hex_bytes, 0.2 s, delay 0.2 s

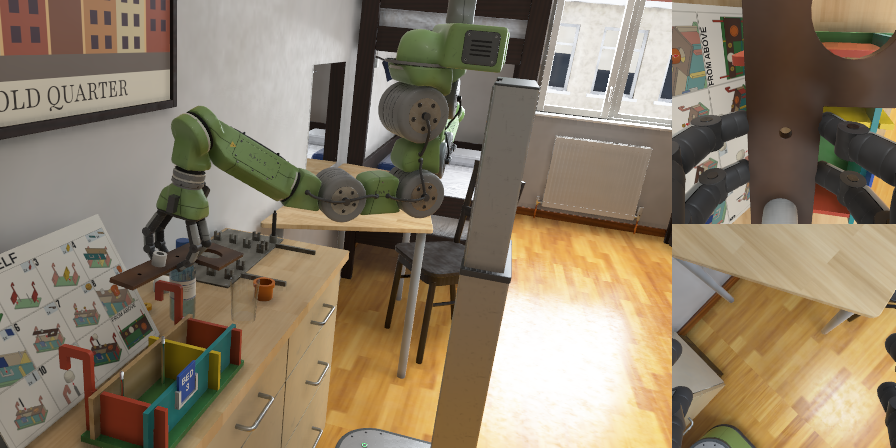R 352 461 2100, -25 90 36, 88 5 48, 126, tips 18 -74 147, 18 74 147, -18 74 147, -18 -74 147. L -277 449 1048, -16 99 -4, 95 15 -28, 38, tips 19 27 145, 18 -28 146, -18 -28 146, -18 27 146. Base. Camera 686, 3 32 95, 100 -9 0

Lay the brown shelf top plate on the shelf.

8008008008008008000008008008008008008008008008008008008006898C69777668787FCD03800800800800800800800800800800800800800800800
